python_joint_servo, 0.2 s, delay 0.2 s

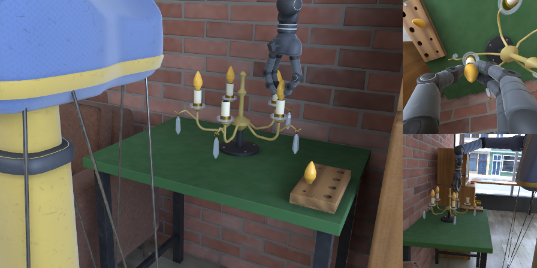R joints 99 46 -113 114 -73 -1 84, 681 -258 253, 0 0 -100, 29 96 0, 21, tips 0 -22 176, 15 19 177, -15 23 178. Torso joints 850. Base. Camera -544 -728 520, 80 51 -32, 54 -84 2
arm.servo_j([1.723, 0.797, -1.969, 1.985, -1.266, -0.021, 1.460])
arm.gripper.move(0.021)
arm.move_thumb(0.000, -0.022, 0.176)
arm.move_index(0.015, 0.019, 0.177)
arm.move_middle(-0.015, 0.023, 0.178)
torso.move(0.850)
base.move(0.000, 0.000, 0.000)

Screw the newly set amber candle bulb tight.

arm.servo_j([1.725, 0.795, -1.974, 1.984, -1.261, -0.018, 1.931])
arm.gripper.move(0.005)
arm.move_thumb(0.000, -0.013, 0.173)
arm.move_index(0.015, 0.016, 0.176)
arm.move_middle(-0.015, 0.014, 0.175)
